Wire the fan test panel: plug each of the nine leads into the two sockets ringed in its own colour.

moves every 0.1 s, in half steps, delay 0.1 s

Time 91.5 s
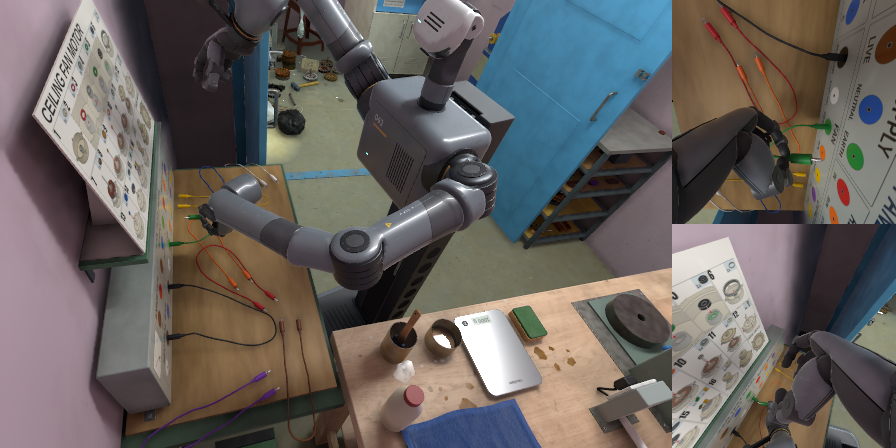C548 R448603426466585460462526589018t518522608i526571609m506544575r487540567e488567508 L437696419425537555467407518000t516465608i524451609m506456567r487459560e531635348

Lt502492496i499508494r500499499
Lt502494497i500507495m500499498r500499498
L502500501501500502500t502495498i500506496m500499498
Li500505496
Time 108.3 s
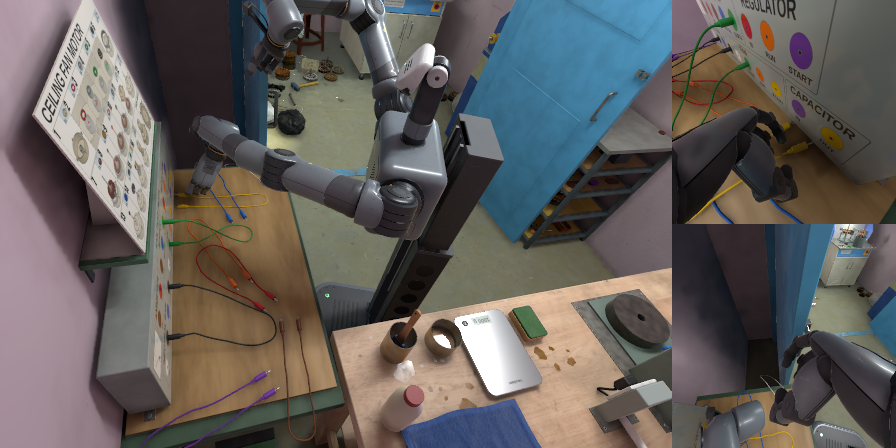C548 R460633505450585486518526595018t518522608i526571609m506544575r487540567e539597551 L415723476456587522504478597018t517478607i526430609m506456575r487460567e490651426

L482538474500506500500t500495500i499505500
L485542477
L493532488500504500500i500505500
L499524496t500498500i499505500
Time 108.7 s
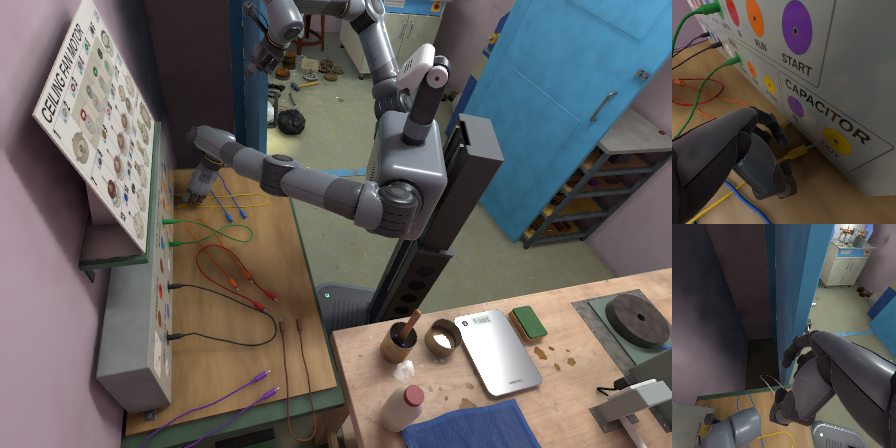C548 R460633505450585486518526595018t518522608i526571609m506544575r487540567e539597551 L412731472457587523507478597011t517473608i526435609m506456575r487460567e489655424

L500516500i499505500
L502512501t500498500i499505500
Lt500497500i499505500
Lt500496500i499505500
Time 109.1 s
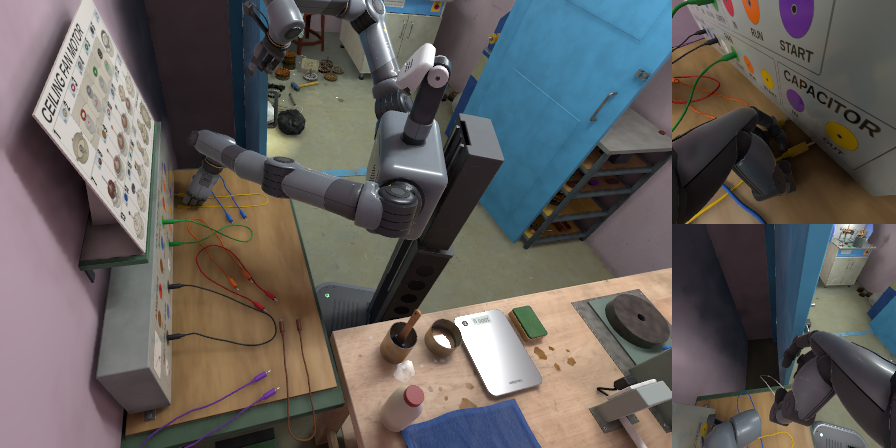C548 R461633505449585486518526595018t518522608i526571609m506544575r487540567e539597551 L412733472457587523507478597005t517471608i525442609m506456575r487460567e490657425

Li499505500
L500506500t500496500i499505500
Lt500496500i500501500
Lt501498499i500502499
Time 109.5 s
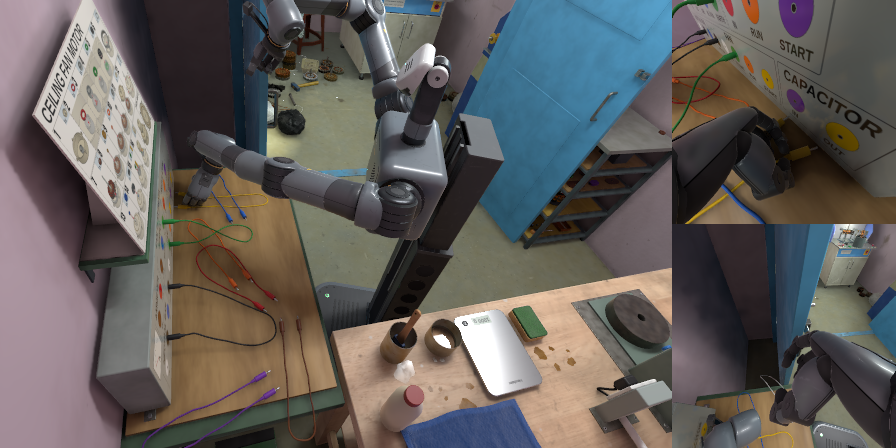C548 R461633505449585486518526595018t518522608i526571609m506544575r487540567e539597551 L412733472457587523507478597000t517466608i524447609m506456575r487460566e490657425

Lt501496498i500504497m500500498r500499499
L502504501i500505498m500500497r500499498
L504502501m500500497r500500497
L510500501t501496498i500505498m500500497r500500497
